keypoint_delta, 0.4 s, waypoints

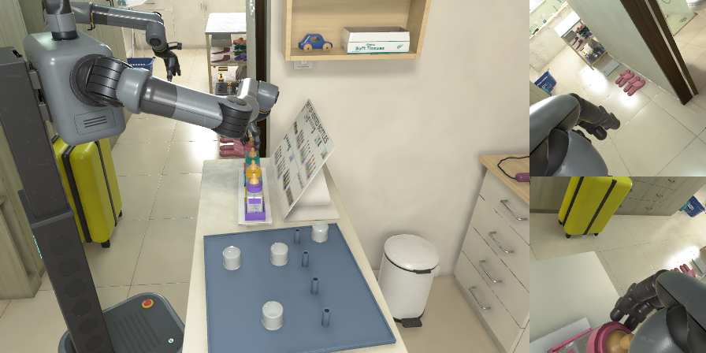R -49 648 1341, 8 99 -12, -56 14 82, 56, tips 17 10 124, 27 83 125, 6 83 125, -13 40 66. L -393 508 1706, 0 100 0, -6 0 -100, 96, tips 17 13 122, 29 -106 123, 6 -107 125, -18 -107 121. Camera 1627, 0 51 86, 100 0 0

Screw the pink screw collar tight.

R495499491540501569487499472t500500500i500499500r500500500 L500500500499501500499501500
